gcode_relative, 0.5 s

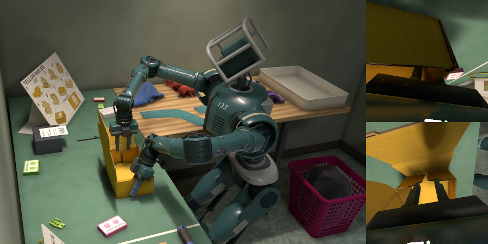R 485 -74 86, 2 0 -100, -99 -12 -2, 36. L 479 148 27, 43 20 -88, -11 98 17, 20. Base. Camera 691 1325 991, -28 -83 -48, -96 27 9

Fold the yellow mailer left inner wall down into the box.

T1 G91 G1 X0.0 Y0.0 Z0.0 A0.0 B0.0 C0.0 S35.9
T2 G91 G1 X-0.2 Y0.3 Z-2.8 A0.1 B0.2 C-0.1 S38.1
